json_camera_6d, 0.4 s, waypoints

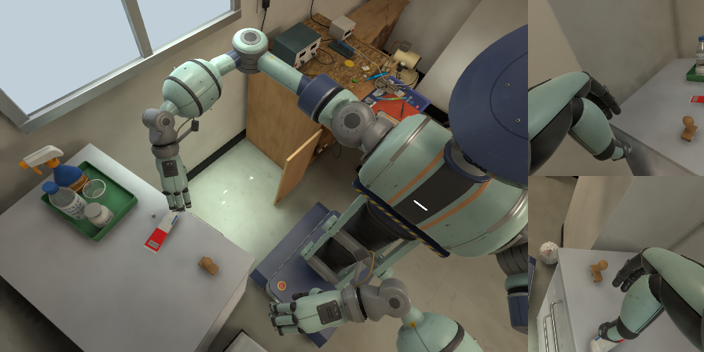R -223 49 789, -8 48 87, 25 86 -45, 58, tips 15 10 124, 21 83 125, 4 83 125, -12 84 122. L 48 274 609, -47 29 83, 83 -17 53, 44, tips 14 -18 125, 21 -76 126, 4 -76 125, -12 -77 122. Camera 1785, 8 -47 -88
{"right": {"position": [-0.223, 0.049, 0.789], "rotation": [0.965, -0.185, 0.188, 0.252, 0.857, -0.449], "gripper": 0.058, "thumb": [0.015, 0.010, 0.124], "index": [0.021, 0.083, 0.125], "middle": [0.004, 0.083, 0.125], "ring": [-0.012, 0.084, 0.122]}, "left": {"position": [0.048, 0.274, 0.609], "rotation": [-0.297, -0.942, 0.156, 0.831, -0.174, 0.528], "gripper": 0.044, "thumb": [0.014, -0.018, 0.125], "index": [0.021, -0.076, 0.126], "middle": [0.004, -0.076, 0.125], "ring": [-0.012, -0.077, 0.122]}}

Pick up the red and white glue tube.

{"right": {"position": [-0.274, 0.088, 0.848], "rotation": [0.736, -0.562, 0.377, 0.672, 0.674, -0.308], "gripper": 0.058, "thumb": [0.015, 0.010, 0.124], "index": [0.021, 0.083, 0.125], "middle": [0.004, 0.083, 0.126], "ring": [-0.012, 0.084, 0.122]}, "left": {"position": [0.020, 0.257, 0.635], "rotation": [-0.023, -0.992, 0.126, 0.797, 0.057, 0.601], "gripper": 0.045, "thumb": [0.015, -0.017, 0.125], "index": [0.021, -0.076, 0.126], "middle": [0.004, -0.077, 0.125], "ring": [-0.012, -0.078, 0.122]}}
